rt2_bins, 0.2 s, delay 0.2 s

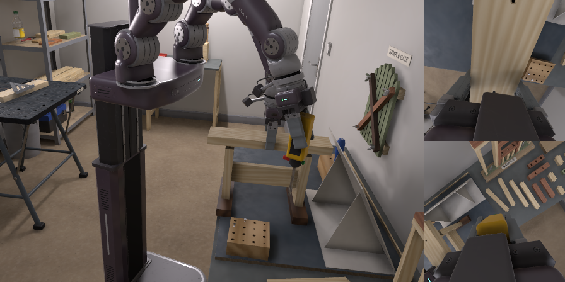R 586 -321 1248, 39 -6 -92, -15 -99 0, 46. L 454 -19 1098, 0 0 -100, 26 -97 0, 90. Base. Camera 648 -1121 1572, -31 86 -41, 93 36 6

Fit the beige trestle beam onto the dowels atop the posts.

0 128 128 128 128 128 128 157 128 128 124 128 128 128 39 128 128 128
